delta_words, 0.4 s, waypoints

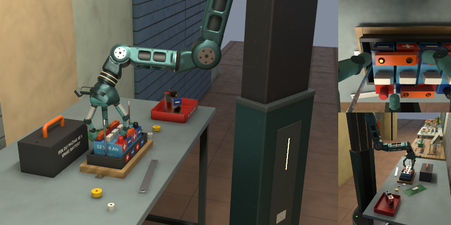R -198 555 1335, 2 100 -1, 75 -1 67, 88, tips 0 -47 152, 47 27 152, -48 28 152. Base. Camera 1450, 0 35 94, 100 0 0

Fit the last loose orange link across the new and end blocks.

R up 15 tipaway 0 close 9t500500500i496497500m508495500 B500500500
